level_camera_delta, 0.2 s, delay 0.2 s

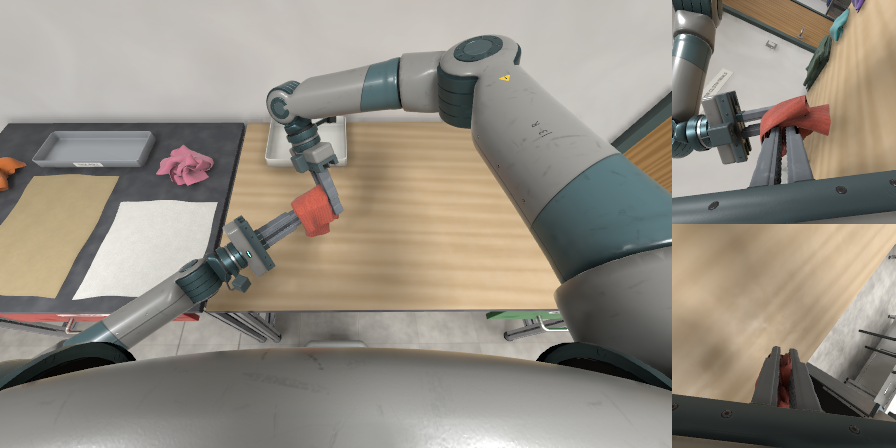R -1 570 375, 36 82 -44, 52 -57 -64, 12. L -77 542 343, 78 0 63, 33 85 -41, 8. Base. Head 0 60. Camera 1509, 0 87 50, 100 0 0

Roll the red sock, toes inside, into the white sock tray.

R511500509500500500496 L500500500500500500501 B500500500
